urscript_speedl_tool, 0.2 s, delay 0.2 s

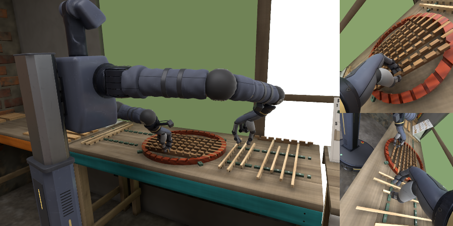R 289 354 933, 0 100 0, -77 0 64, 24, tips 15 27 124, 23 67 126, 6 67 126, -10 40 66, -21 39 59. L -37 449 1112, 4 100 4, -49 5 -87, 7, tips 15 -36 124, 24 -58 126, 7 -58 125, -9 -40 61, -20 -38 55. Base. Camera 1269, -1 23 97, 100 4 0

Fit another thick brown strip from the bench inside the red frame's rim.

speedl(in_tool([0.000, 0.000, 0.000, 0.00, 0.00, 0.00]), a=5) # right
rq_move(189) # right
set_thumb([0.000, 0.000, 0.000]) # right
set_index([0.000, 0.000, 0.000]) # right
set_middle([0.000, 0.000, 0.000]) # right
set_ring([0.000, 0.000, 0.000]) # right
set_little([0.000, 0.000, 0.000]) # right
speedl(in_tool([-0.003, 0.002, 0.024, 0.00, 0.00, 0.00]), a=5) # left
rq_move(255) # left
set_thumb([0.000, 0.000, 0.000]) # left
set_index([0.000, 0.000, 0.000]) # left
set_middle([0.000, 0.000, 0.000]) # left
set_ring([0.000, 0.000, 0.000]) # left
set_little([0.000, 0.000, 0.000]) # left
set_base([0.000, 0.000, 0.00])
